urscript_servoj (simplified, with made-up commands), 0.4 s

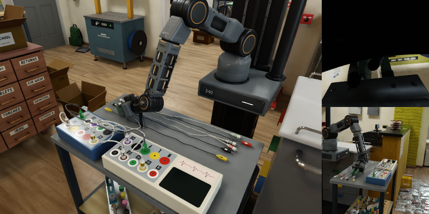R joints 20 57 102 -96 58 -23, 460 -316 872, -4 -88 -46, 100 -5 0, 21. Torso joints 558. Base. Camera 1004 283 1372, -69 -50 -53, -59 81 1
servoj([0.3526, 0.9976, 1.7828, -1.6723, 1.0133, -0.4083])
rq_move(197)
set_torso([0.558])
set_base([0.000, 0.000, 0.0000])

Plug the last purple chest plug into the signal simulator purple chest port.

servoj([0.3530, 1.0123, 1.7752, -1.6776, 1.0131, -0.3995])
rq_move(233)
set_base([0.000, 0.000, -0.0003])
